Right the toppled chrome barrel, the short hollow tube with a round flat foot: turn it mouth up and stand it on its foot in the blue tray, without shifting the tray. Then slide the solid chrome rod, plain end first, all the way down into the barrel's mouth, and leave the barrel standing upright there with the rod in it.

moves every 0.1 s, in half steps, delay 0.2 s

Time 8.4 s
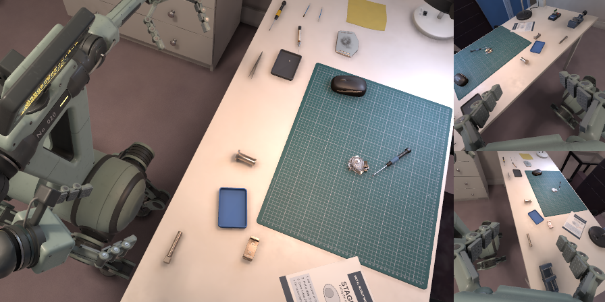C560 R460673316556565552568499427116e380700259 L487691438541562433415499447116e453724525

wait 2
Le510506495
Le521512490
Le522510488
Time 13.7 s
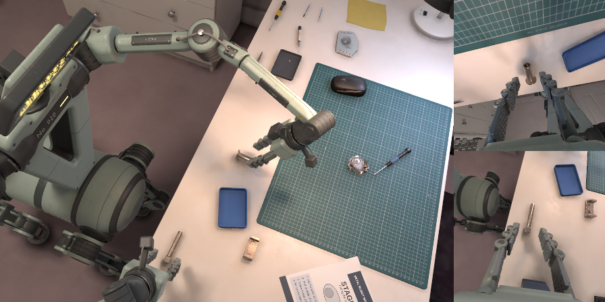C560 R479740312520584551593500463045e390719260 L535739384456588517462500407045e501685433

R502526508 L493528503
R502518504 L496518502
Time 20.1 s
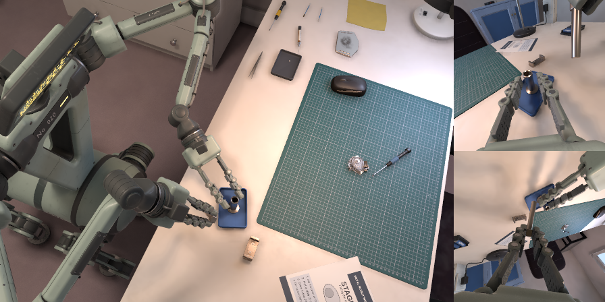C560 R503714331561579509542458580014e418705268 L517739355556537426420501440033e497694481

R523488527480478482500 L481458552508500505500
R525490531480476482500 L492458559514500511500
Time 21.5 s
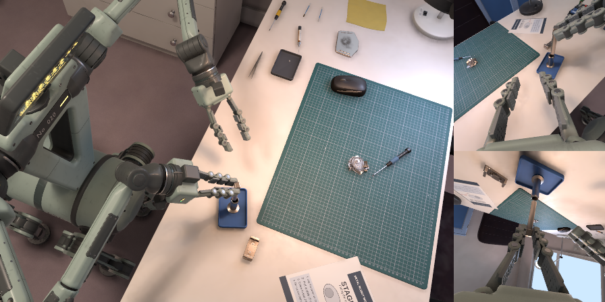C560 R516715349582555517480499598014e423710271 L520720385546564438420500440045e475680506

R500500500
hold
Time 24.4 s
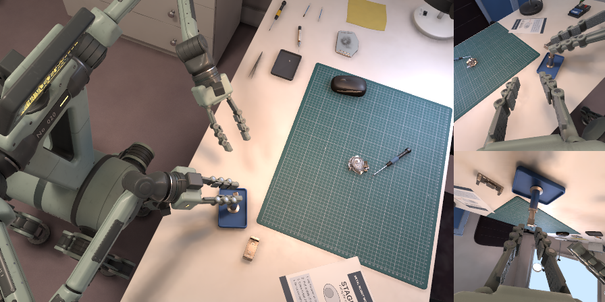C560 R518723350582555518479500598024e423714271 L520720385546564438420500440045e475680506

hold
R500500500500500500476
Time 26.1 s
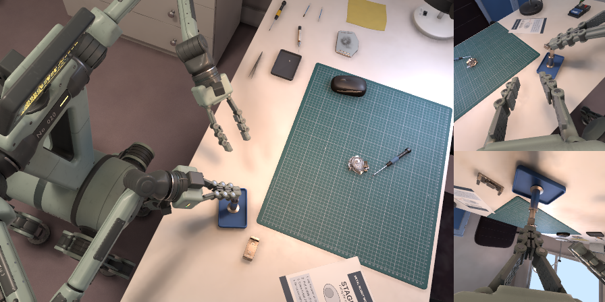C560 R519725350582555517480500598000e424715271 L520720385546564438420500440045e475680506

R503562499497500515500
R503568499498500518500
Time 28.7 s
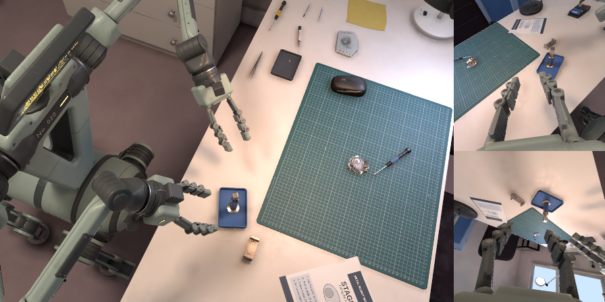C560 R503708332567573514480500598070e412702265 L520720385546564438420500440045e475680506

hold
hold
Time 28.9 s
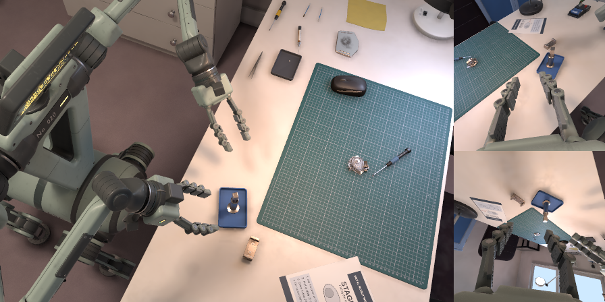C560 R503708332567573514480500598070e412702265 L520720385546564438420500440045e475680506

hold
hold
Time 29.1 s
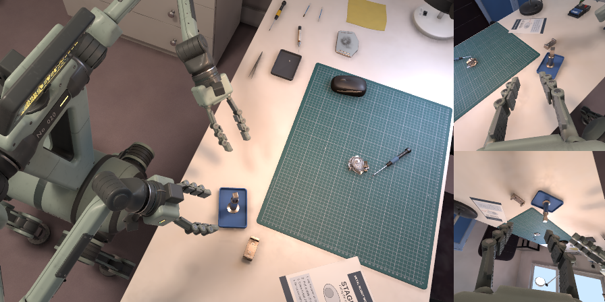C560 R503708332567573514480500598070e412702265 L520720385546564438420500440045e475680506

hold
hold
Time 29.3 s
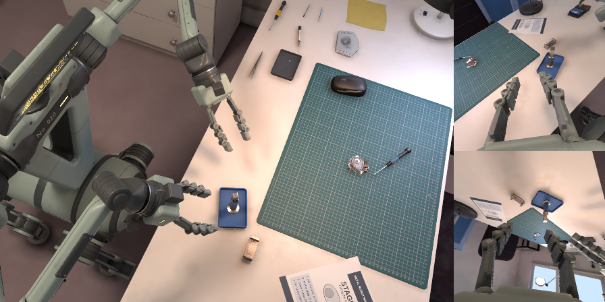C560 R503708332567573514480500598070e412702265 L520720385546564438420500440045e475680506

done
